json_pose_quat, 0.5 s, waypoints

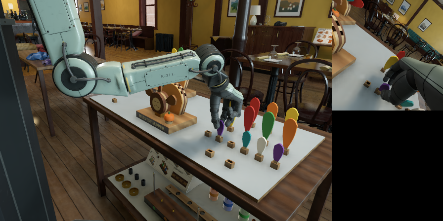R 550 180 87, -1 0 -100, 75 67 -1, 24, tips 20 35 148, 30 77 150, 8 78 149, -13 48 79. Base. Camera 370 -538 420, -2 93 -38, 100 2 1
{"arm": {"position": [0.550, 0.180, 0.087], "rotation": [0.003, -0.408, -0.913, 0.002], "gripper": 0.024, "thumb": [0.020, 0.035, 0.148], "index": [0.030, 0.077, 0.150], "middle": [0.008, 0.078, 0.149], "ring": [-0.013, 0.048, 0.079]}, "base": [0.000, 0.000, 0.000]}

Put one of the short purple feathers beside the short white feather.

{"arm": {"position": [0.550, 0.180, 0.084], "rotation": [0.001, -0.409, -0.913, 0.002], "gripper": 0.016, "thumb": [0.020, 0.039, 0.148], "index": [0.030, 0.073, 0.150], "middle": [0.008, 0.074, 0.149]}}
